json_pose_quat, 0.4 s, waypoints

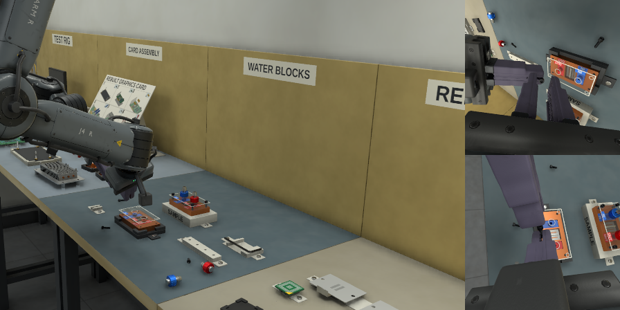R 245 -15 106, 25 66 -71, 95 -2 32, 2. L 232 24 131, 26 -64 -73, 25 77 -59, 18. Base. Camera -278 -1084 505, 59 76 -25, 79 -61 3
{"right": {"position": [0.245, -0.015, 0.106], "rotation": [0.138, -0.621, -0.685, -0.356], "gripper": 0.002}, "left": {"position": [0.232, 0.024, 0.131], "rotation": [0.167, 0.074, 0.926, -0.330], "gripper": 0.018}, "base": [0.000, 0.000, 0.000]}

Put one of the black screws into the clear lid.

{"right": {"position": [0.242, -0.013, 0.106], "rotation": [0.135, -0.607, -0.694, -0.363], "gripper": 0.000}, "left": {"position": [0.236, 0.015, 0.120], "rotation": [0.163, 0.059, 0.925, -0.339], "gripper": 0.000}}
